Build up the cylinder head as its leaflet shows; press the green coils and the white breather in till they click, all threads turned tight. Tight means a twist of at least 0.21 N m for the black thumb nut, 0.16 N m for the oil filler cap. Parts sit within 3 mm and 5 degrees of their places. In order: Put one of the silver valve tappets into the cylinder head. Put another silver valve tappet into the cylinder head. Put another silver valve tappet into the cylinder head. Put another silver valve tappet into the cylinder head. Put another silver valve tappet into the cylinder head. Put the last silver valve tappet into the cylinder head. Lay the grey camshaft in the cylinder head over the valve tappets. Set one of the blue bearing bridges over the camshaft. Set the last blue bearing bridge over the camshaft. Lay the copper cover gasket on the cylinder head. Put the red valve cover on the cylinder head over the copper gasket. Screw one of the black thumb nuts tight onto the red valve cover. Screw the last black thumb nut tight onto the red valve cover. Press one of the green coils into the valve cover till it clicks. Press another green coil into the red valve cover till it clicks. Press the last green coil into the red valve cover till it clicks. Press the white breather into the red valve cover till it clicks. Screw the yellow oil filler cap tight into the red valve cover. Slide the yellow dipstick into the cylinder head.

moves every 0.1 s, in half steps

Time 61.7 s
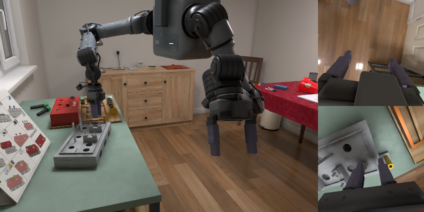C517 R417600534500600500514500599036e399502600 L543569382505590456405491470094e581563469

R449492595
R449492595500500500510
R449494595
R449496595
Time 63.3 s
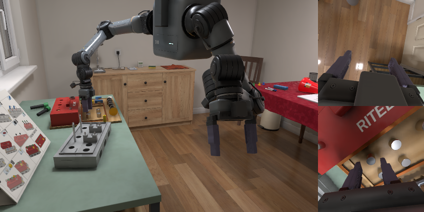C517 R392611581500600500514500599046e413499638 L543569382505590456405491470094e581563469

R501536498500498500500
R502530499
R500516500
hold
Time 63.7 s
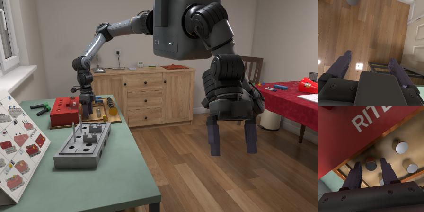C517 R392617581500600500513500599046e412501635 L543569382505590456405491470094e581563469

R500500500
R500500500500500500493
hold
hold
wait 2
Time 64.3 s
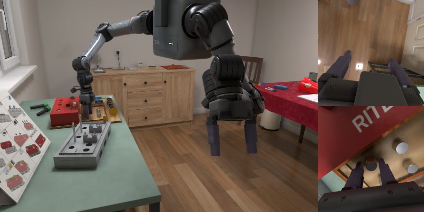C517 R392617580500600500513500599039e412501635 L543569382505590456405491470094e581563469

R500500500500500500493
hold
R500500500500500500493
hold
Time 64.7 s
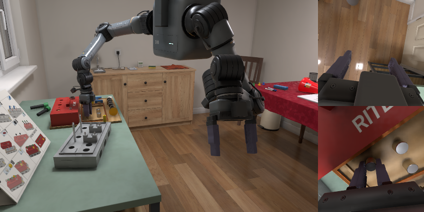C517 R392617580500600500513500599026e412501635 L543569382505590456405491470094e581563469

R500500500500500500493
hold
R500500500500500500493
R500500500500500500504
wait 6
R501478498
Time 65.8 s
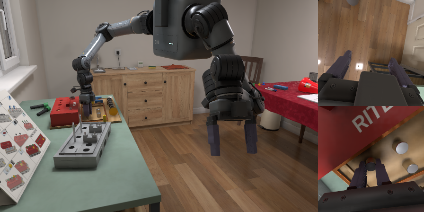C517 R392617580500600500513500599025e412501635 L543569382505590456405491470094e581563469

R504454491
R508446469
R514448444
R520454422
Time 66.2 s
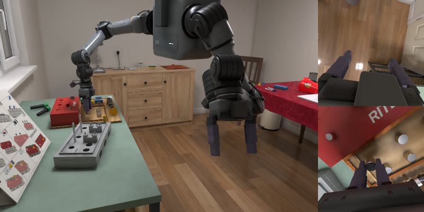C517 R393607576500600500513500599025e411498635 L543569382505590456405491470094e581563469

R524460406e463492431
R527464401e461492419
R527464399e465492418
R527466399
